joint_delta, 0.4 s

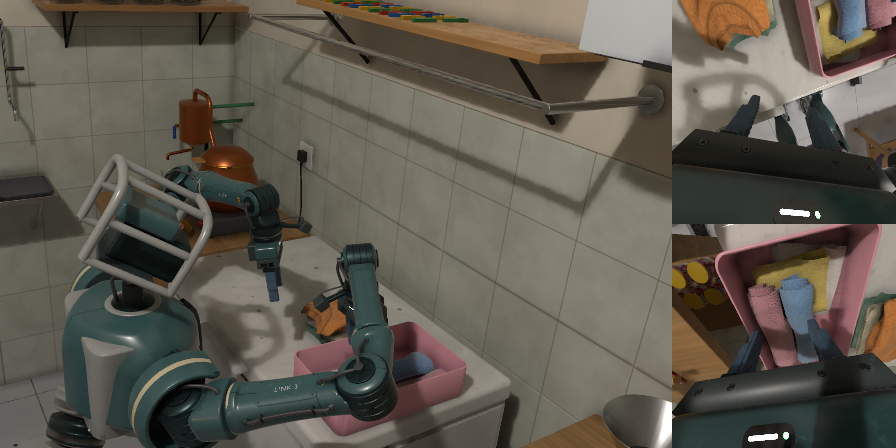R joints 115 41 -87 102 -76 101 -120, 449 -168 145, 15 0 -99, -3 100 -1, 64. L joints 127 32 -88 109 -59 90 47, 362 62 187, 14 -13 -98, -54 -84 4, 65. Torso joints 241. Base. Camera -291 -1138 927, 51 77 -39, 85 -53 8

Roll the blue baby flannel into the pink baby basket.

R520541512611517493574503 L496545507508530559376503 B500500500
